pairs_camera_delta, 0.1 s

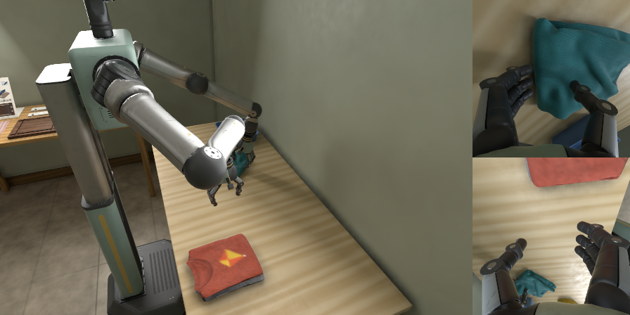R -41 147 1054, 0 82 58, -94 20 -28, 82, tips 0 -51 145, 23 49 146, 0 49 146, -23 49 147. L 25 19 1454, -18 75 63, -88 -41 23, 61, tips 0 40 145, 23 -39 147, 0 -39 147, -23 -38 147. Base. Camera 897, 0 -82 -57

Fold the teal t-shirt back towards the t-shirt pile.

R: grip=-1 thumb thumb_x=+0 thumb_y=+0 thumb_z=+0 index index_x=+0 index_y=+0 index_z=+0 middle middle_x=+0 middle_y=+0 middle_z=+0 ring ring_x=+0 ring_y=+0 ring_z=+0 | L: position x=-1 y=+10 z=+10 rotation rx=+0.3 ry=+0.0 rz=-0.2 grip=-7 thumb thumb_x=+0 thumb_y=-6 thumb_z=+0 index index_x=+0 index_y=+4 index_z=+0 middle middle_x=+0 middle_y=+4 middle_z=+0 ring ring_x=+0 ring_y=+4 ring_z=+0 | base forward=+0 left=+0 turn_left=+0.0
